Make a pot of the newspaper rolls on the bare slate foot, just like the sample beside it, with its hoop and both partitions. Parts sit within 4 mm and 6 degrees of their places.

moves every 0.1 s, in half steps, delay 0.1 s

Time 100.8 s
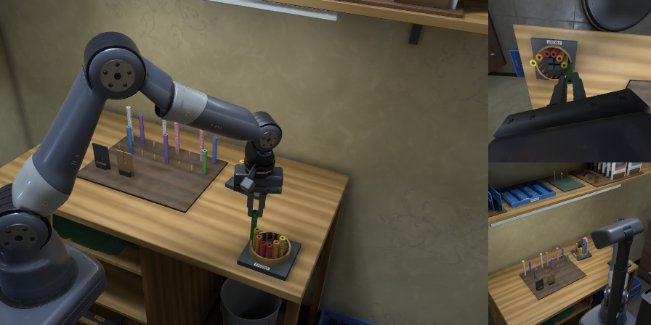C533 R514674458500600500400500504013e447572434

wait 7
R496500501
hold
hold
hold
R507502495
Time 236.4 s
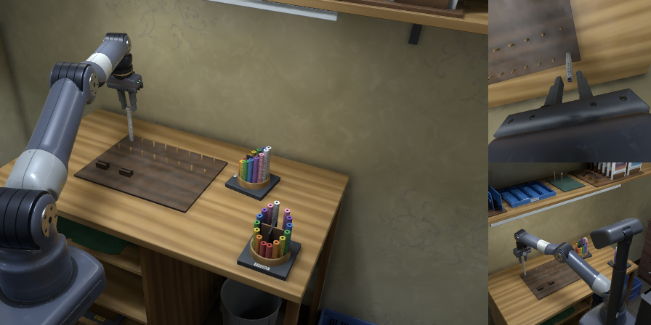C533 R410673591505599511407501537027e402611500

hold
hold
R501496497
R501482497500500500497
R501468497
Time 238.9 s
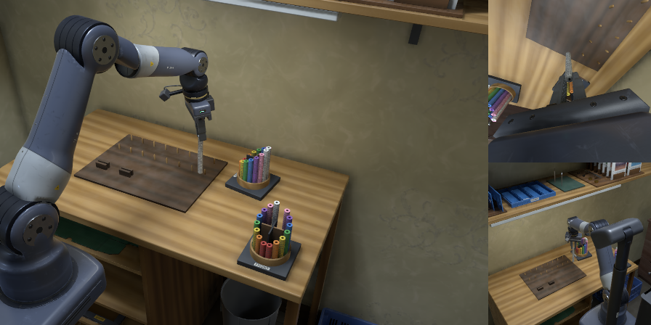C533 R481662524511599504470500596014e428573459

R579496423500530500500
R579496423498530501500
R579496423498530501500
R578496426499530498500
R578496426499530498500
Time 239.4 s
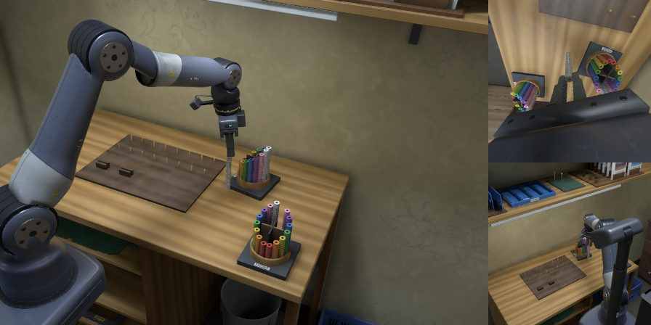C533 R500661506511599500496500600014e435573453

R578496426500528500500
R578496426500528500500
R577496424499530498500
R580496425499530498500
R576496426500530500500
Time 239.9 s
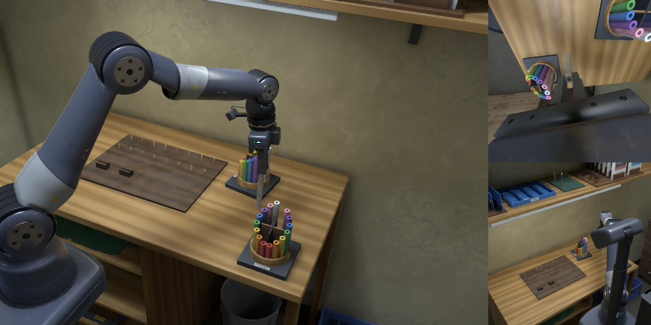C533 R524660483511599497527500596014e448577445

R572496428500530500500
R559496433499526498500
R527498439499518498500
R494502453500510500500
R482508473500506500500
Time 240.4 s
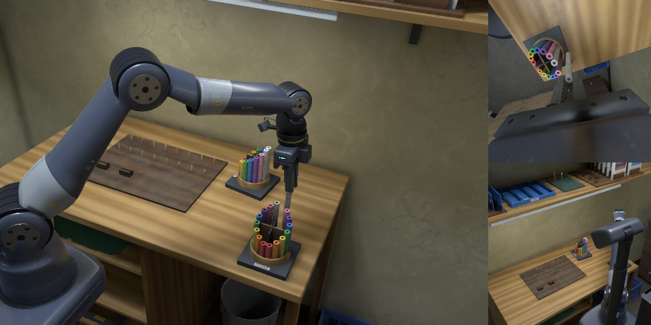C533 R535660467510599495546500589014e454580439

R488516487
R496512495
R497504499
hold
hold
hold
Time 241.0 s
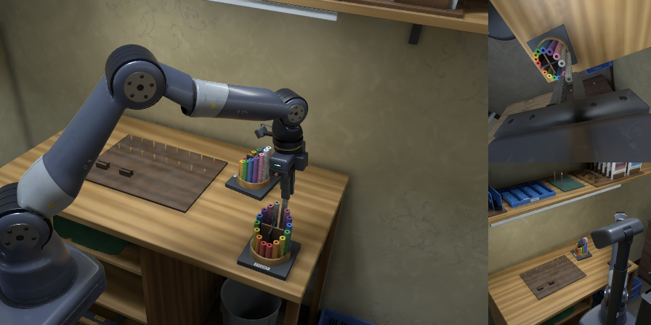C533 R534663465510599494547500588014e454579438

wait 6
R496500500
hold
hold
R498498501
hold
R499498498
R496502491
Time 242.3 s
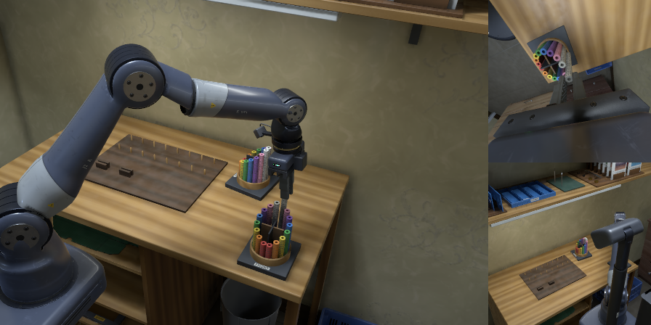C533 R533663465510599494547500588014e454579439

R494506485
R494508490
R496512495
R497512499
R499510498
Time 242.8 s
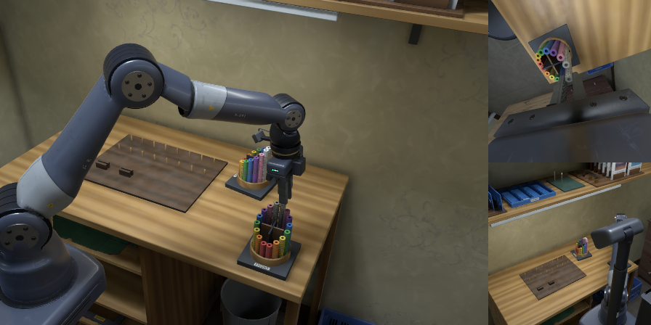C533 R532666463510599494547500588014e454579438

R499506498
hold
hold
R498498501
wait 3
R498512501
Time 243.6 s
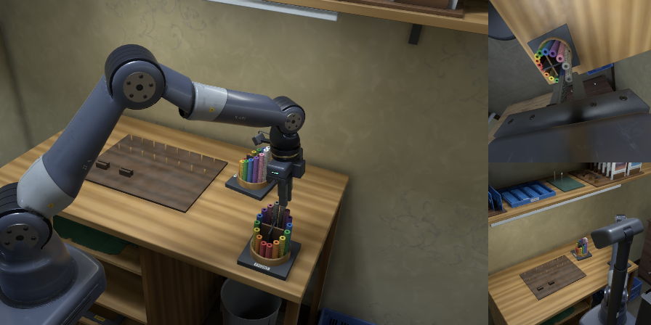C533 R533667463510599494547500588014e454579438

R496522501
R498522501
R498514501
hold
R497500499500500500514
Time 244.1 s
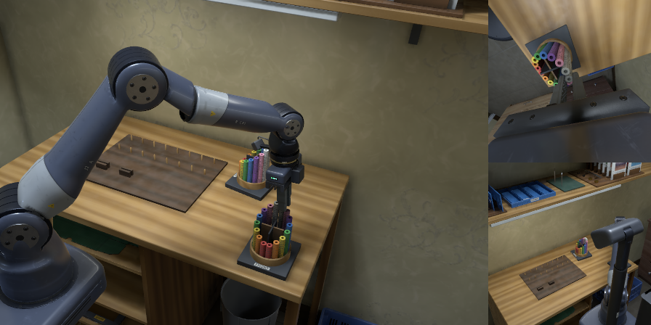C533 R532671464510599494547500588014e455580439

hold
hold
hold
R500496500
R497478499
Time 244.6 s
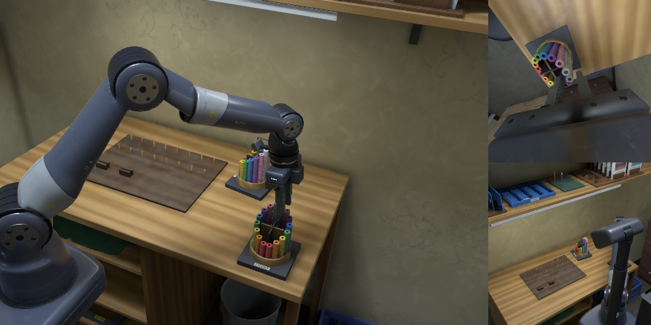C533 R532671463510599494547500588028e455580439

R493454499499500498500
R476430499
R455416501499500498540
R438412501499500496540
R429418501499500496540
